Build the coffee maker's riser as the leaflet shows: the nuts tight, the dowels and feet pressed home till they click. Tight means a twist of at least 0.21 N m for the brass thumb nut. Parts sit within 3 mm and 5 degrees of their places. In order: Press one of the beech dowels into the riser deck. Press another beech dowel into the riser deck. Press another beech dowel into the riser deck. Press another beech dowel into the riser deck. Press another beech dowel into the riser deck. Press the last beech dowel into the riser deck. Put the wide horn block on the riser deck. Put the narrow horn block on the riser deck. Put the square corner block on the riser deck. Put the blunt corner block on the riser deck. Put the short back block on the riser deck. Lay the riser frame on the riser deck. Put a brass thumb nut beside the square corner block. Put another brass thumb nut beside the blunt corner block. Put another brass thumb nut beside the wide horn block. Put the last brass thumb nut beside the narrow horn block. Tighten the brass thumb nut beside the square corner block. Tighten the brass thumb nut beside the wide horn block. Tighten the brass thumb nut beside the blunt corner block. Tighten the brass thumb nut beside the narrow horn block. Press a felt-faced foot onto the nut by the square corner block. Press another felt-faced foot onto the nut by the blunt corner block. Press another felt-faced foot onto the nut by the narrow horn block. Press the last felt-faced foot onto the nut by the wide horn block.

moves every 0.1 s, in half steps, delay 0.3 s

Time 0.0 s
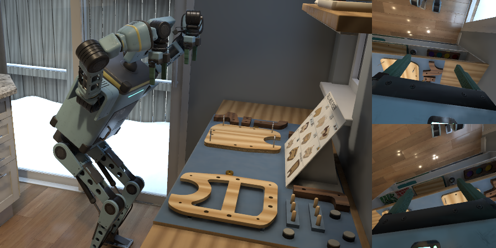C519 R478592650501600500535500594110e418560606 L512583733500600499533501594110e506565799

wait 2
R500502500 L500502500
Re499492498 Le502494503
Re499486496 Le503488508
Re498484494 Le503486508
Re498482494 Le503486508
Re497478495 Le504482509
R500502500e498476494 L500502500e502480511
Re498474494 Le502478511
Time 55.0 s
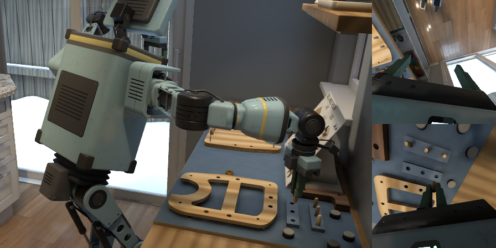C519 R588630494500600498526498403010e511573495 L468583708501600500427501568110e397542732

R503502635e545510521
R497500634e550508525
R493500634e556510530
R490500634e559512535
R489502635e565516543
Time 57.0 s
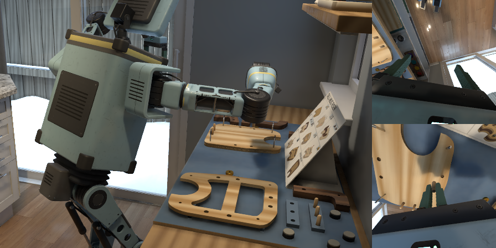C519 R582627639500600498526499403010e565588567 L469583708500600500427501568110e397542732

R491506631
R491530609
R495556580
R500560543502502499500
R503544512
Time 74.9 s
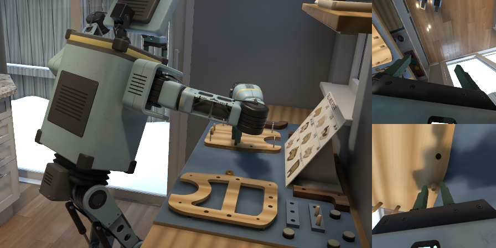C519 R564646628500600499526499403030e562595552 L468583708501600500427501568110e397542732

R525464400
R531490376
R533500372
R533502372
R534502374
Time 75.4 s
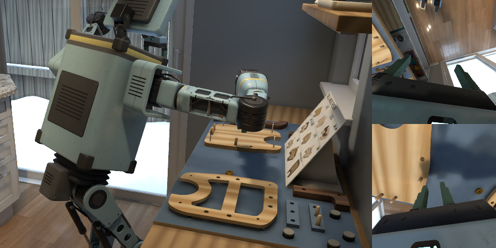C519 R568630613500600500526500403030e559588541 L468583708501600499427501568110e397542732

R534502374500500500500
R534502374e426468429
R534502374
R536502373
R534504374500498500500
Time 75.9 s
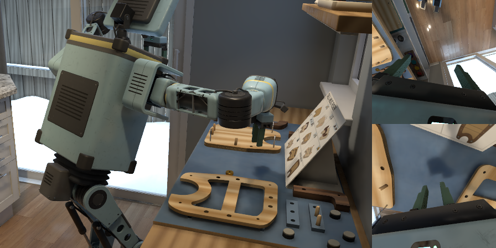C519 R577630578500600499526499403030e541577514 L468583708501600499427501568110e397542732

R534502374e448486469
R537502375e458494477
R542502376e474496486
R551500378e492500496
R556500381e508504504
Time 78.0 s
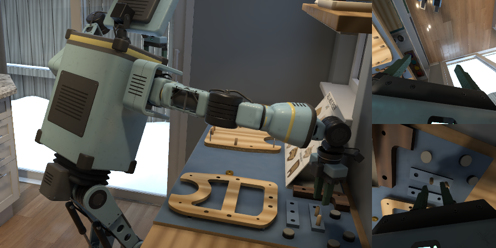C519 R608639495500600499527499404030e532576506 L469583708501600500427501568110e397542732

R499538503
R498528501
R498514501
R500504500
hold
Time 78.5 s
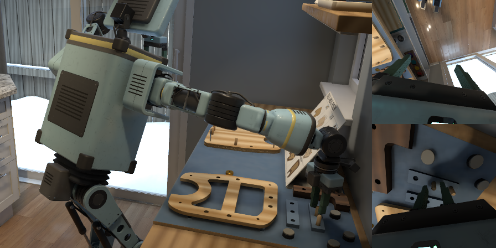C519 R607648497500600499527499404030e533577507 L469583708501600500427501568110e397542732

R500500500500502500470
hold
hold
hold
hold
hold
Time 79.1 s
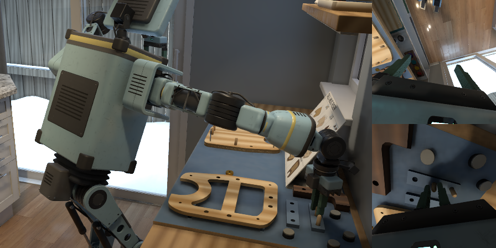C519 R607649497500600499526499403012e533577507 L469583708501600500427501568110e397542732

R500486500
R500464500
R499432503e490494492
R497408509500498500500
R480410539
R459428573
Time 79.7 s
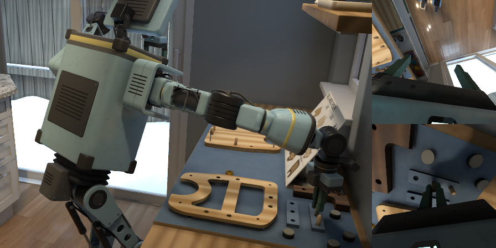C519 R607645497500600499526499403010e532576506 L469583708500600500427501568110e397542732

R445458599e457482475
R440486612e465492480
R444500621e481498489
R450504624502500503500
R462502631
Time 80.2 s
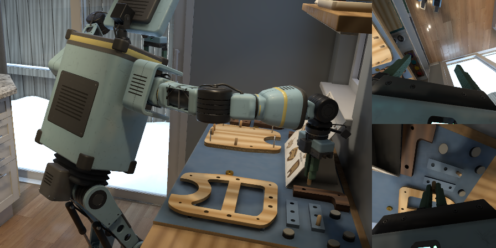C519 R600625511501600498527498404010e524571501 L468583708501600500427501568110e397542732

R473502633
R480502633
R485502633500502500500
R486502631
R488500630
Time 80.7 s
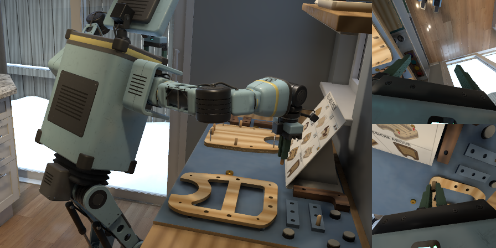C519 R589625545500600498527498404010e525571502 L468583708500600500427501568110e397542732

R488500630
R488502630
R488500630
R488500630e562532598
R488500630
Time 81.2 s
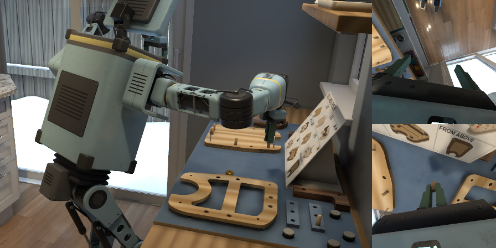C519 R586626581500600499526499403010e544579517 L468583708501600500427501568110e397542732

R489504628501500497500
R489534603
R494558574
R497558538
R498542511
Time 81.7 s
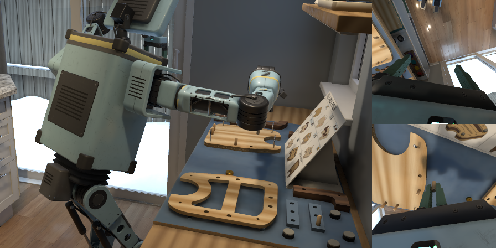C519 R583627616501600499525499403010e560588545 L468583708500600500427501568110e397542732

R499522498
hold
hold
hold
R500514500501500502500
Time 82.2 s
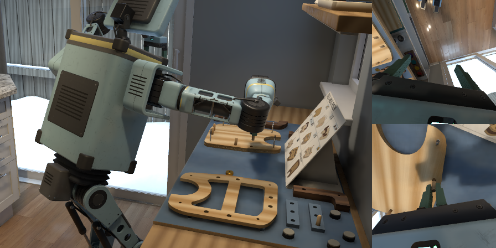C519 R581638627501600499525499403010e562593553 L469583708501600500427501568110e397542732

R497526499
R497532499
R497532499501500502500
R498532501
R500530500
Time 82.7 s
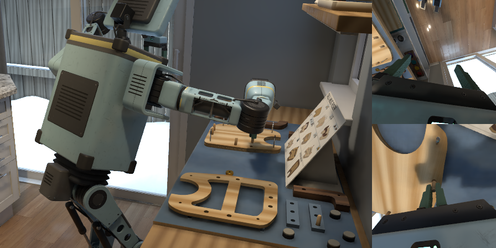C519 R581642626500600499526499403010e562594553 L469583708501600500427501568110e397542732

R500534500
R502542499
R502532499498500501500
hold
hold
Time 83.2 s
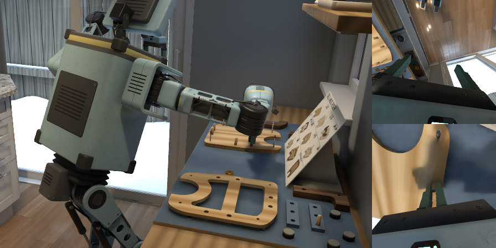C519 R581648626500600500525500403010e562596552 L468583707501600500427501568110e397542732

R500512500498500501520
R500502500
R500500500
R501490502
R500478500
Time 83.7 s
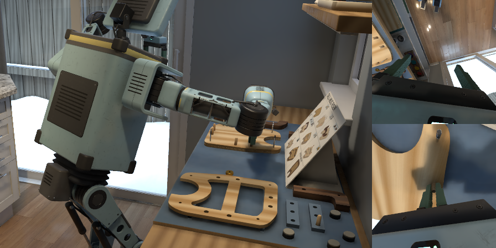C519 R581649626500600499525499403017e562596552 L468583708500600499427501568110e397542732

R501462497
R503432493
R503410479
R506432436
R509472391
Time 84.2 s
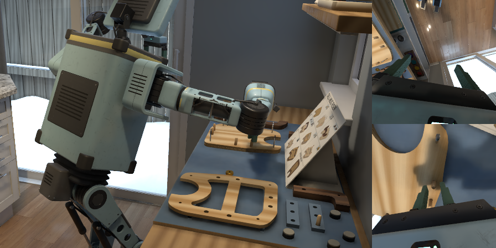C519 R581642626500600499525499403030e562595552 L468583708501600500427501568110e397542732

R513494367
R512500362
R511502365
R513502367501498502500
R514504366
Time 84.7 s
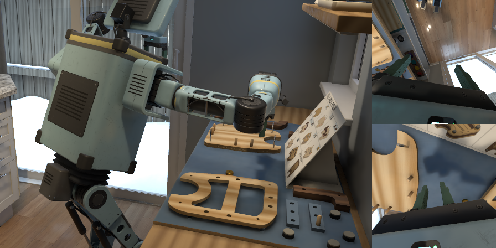C519 R583630602500600500525500403030e556587535 L469583707501600500427501568110e397542732

R514504366e424460428
R514502366e427468440
R514502366e432474452
R515502367e439476462
R515504367e446482469
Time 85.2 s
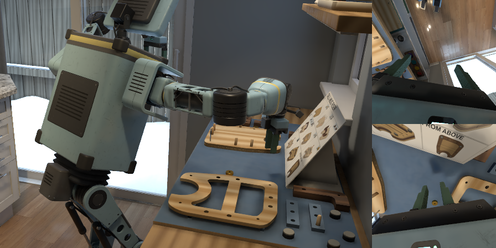C519 R587631565500600500526500404030e537575510 L468583708501600499427501568110e397542732

R522502367e458488477
R529502366e474494486
R536502370e491498497
R542502371e505504504
R545500372e521514510
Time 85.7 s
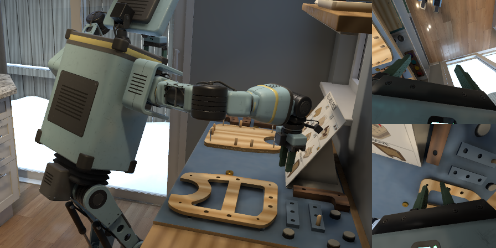C519 R591631528499600500526500404030e521569500 L468583708501600500427501568110e397542732

R544502375497500499500e535520517
R541514391
R536524409
R523530444
R510536479
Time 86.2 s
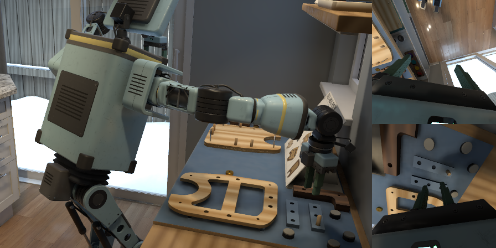C519 R601632493499600500526500403030e524571502 L468583708501600500427501568110e397542732

R503526498
R501510502499500498500
hold
hold
hold
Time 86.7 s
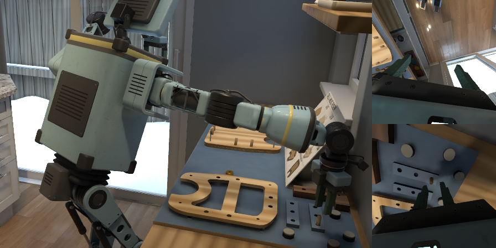C519 R605639483499600499526499404030e532576507 L468583708501600500427501568110e397542732

hold
R496510505
R495520511
R497532509
R497542507
R498538504
R500528500
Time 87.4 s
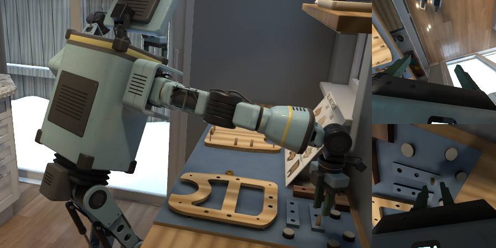C519 R604641484499600499526499404030e531575506 L468583708501600500427501568110e397542732

R500514500
hold
hold
R499500498500500500470
hold
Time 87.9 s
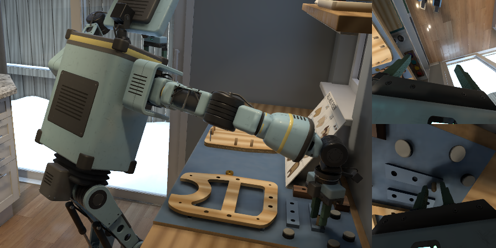C519 R604649485499600499527499404030e532577506 L469583708501600500427501568110e397542732

hold
hold
hold
hold
R501484502
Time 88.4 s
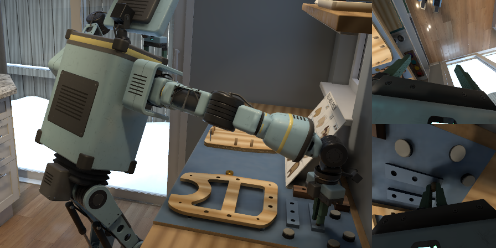C519 R604649485499600499526499404010e532577506 L468583708501600500427501568110e397542732

R501462502
R499428503e484488491
R496404512e481482489
R485412546e466472482
R473436585e458472477
R463464611e460478479
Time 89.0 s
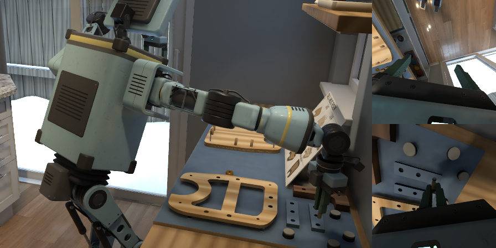C519 R604638486500600499526499404010e530575505 L469583708500600500427501568110e397542732

R459488626e467488483
R458500631
R460502635
R467502635
R479502639
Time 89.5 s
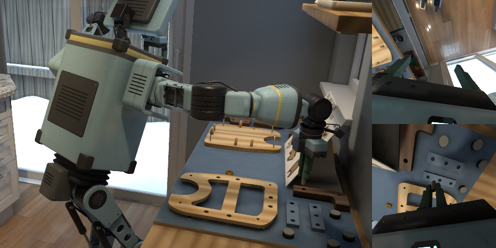C519 R596626511500600498526498404010e521569500 L468583708501600500427501568110e397542732

R489502639e555522528
R497502636501500502500e566532538
R501502636
R501502636
R501500636500500500500
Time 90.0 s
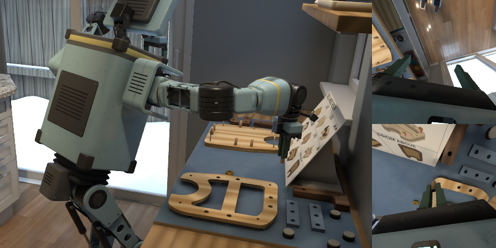C519 R590626548500600499526499403010e526570503 L468583708501600500427501568110e397542732

R500502634
R503502635
R503500635
R503500635e561538613
R503500635e551528617
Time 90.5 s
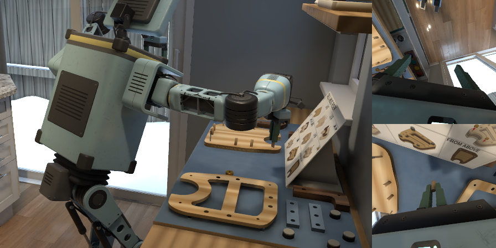C519 R591627585500600499526499403010e547580520 L468583708501600500427501568110e397542732

R503500635e542524625
R501500636e531518626
R502498638e521508630
R501502636e511494629
R503502635e500482627
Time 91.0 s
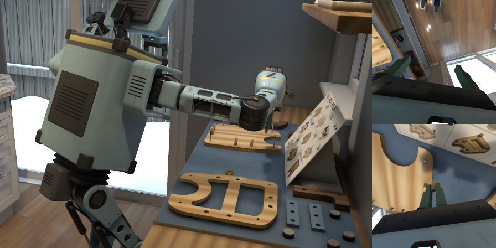C519 R592627622499600499526499403010e562590551 L469583708500600500427501568110e397542732

R503498635e489478632
R504500629501500497500
R502502623
R504520608
R504550589
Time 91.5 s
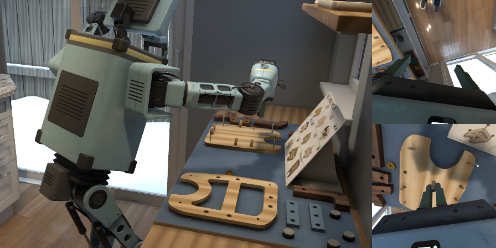C519 R592627659499600498526499403010e564588587 L469583708500600500427501568110e397542732

R504560557
R505552523
R505534504
R503516498
hold
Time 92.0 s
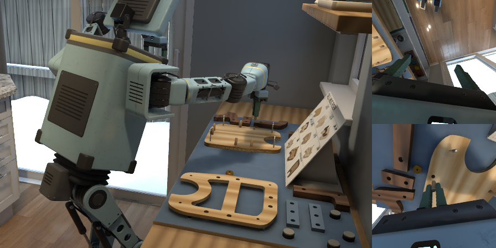C519 R593636682499600498526498403010e552586618 L468583708500600500427501568110e397542732

hold
R499502498
R499512498501502502500
R499524498
R500530500
R500532500
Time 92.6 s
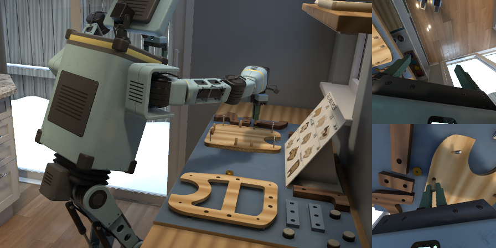C519 R593640682500600499526499403010e552588618 L468583708501600500427501568110e397542732

R498532501
R500530500
R500530500
R500536500
R500536500
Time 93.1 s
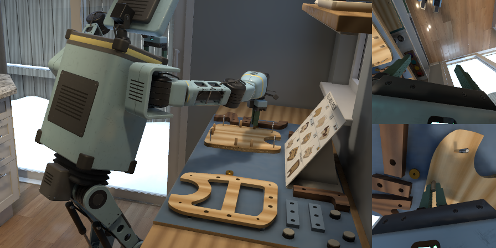C519 R593647682499600499525499403010e552592618 L468583708501600500427501568110e397542732

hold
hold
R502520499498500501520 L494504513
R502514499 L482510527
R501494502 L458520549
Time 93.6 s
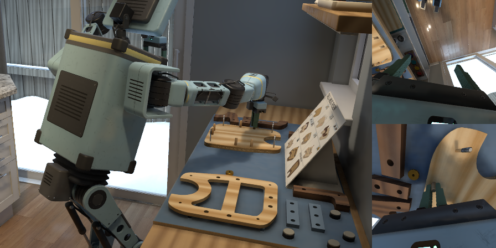C519 R593649682500600500525500403010e551593618 L468583707501600500427501568110e397542732

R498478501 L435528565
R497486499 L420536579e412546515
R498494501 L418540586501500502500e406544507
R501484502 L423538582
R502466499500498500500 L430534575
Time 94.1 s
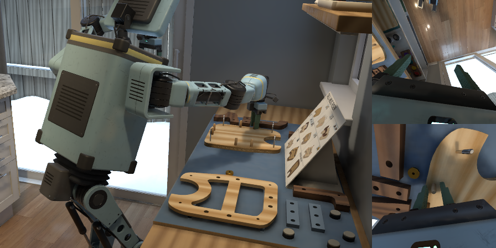C519 R593649682499600499525499403030e551593618 L460587717501600499427501568110e387548736

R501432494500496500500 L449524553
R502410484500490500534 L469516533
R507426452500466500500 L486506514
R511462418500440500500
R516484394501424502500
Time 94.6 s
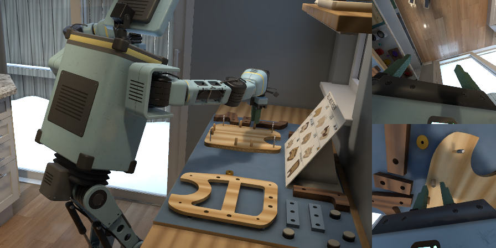C519 R593641682499600499526499403030e552589617 L440597737500600499427501568110e366560736

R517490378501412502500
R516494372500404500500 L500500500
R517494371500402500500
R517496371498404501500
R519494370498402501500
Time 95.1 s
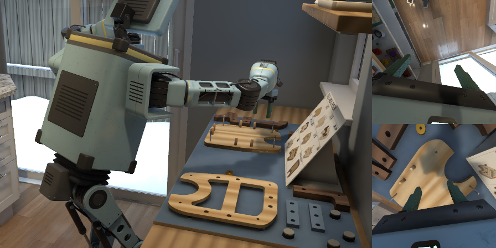C519 R596629660500600500573500432064e563587592 L439598739500600500427500568110e364561736

R518494375501406502500
R515494385501412502500
R513496407500430500500
R510496438500452500500
R505498468498474501500
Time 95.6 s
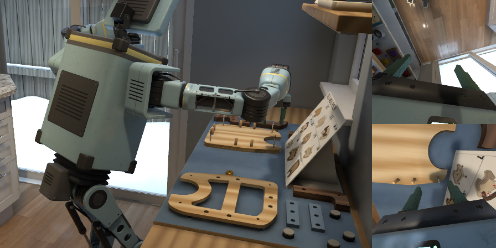C519 R601626625500600500599500516064e564586559 L438598739500600500427500568110e364561736

R501500490498490501500
hold
R500502500
hold
hold
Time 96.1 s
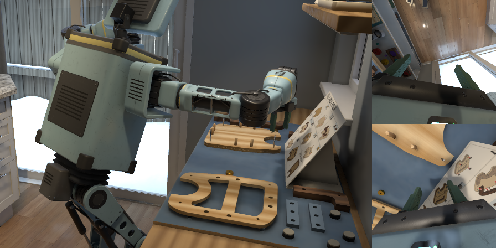C519 R603625610500600500585500553064e561585547 L438598739500600500427500568110e364561736

B501500501
B509502506
B523505517
B538509528
R505504511 B548511536
B551512538
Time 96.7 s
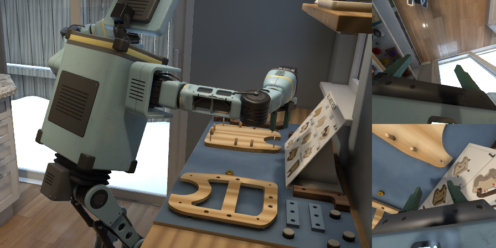C519 R604625613500600500584500554064e562585549 L437597740500600500426500567110e364561737

B547511535
B537508527
B522505517
hold
hold
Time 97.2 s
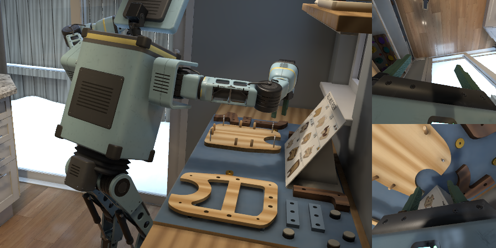C519 R614626660499600499577501564064e580585588 L433598765500600500418500557110e360561749

hold
hold
hold
hold
hold
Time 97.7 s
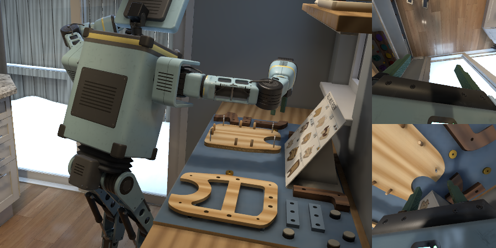C519 R614625665500600500576500565064e584585598 L431597766500600500417500555110e359561752

hold
R517504501
R540510502
R575518501500502500500
R601524500499504498500
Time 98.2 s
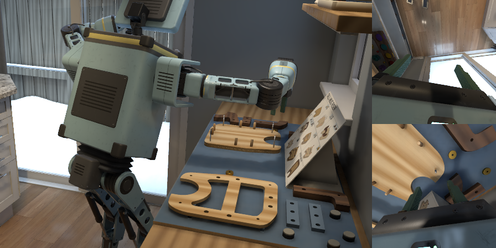C519 R615625666500600500576500566064e584585598 L431597767500600500417500555110e359561752

R604536501499504498500
R593544503
R563544501501502497500
R527542501
R506530498
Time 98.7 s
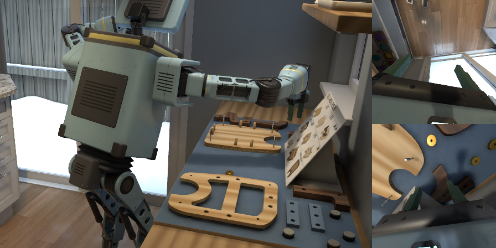C519 R637633666499600499577501564064e585587609 L432598767500600500417500555110e359561752

R500512500
hold
hold
R500514500
R500530500
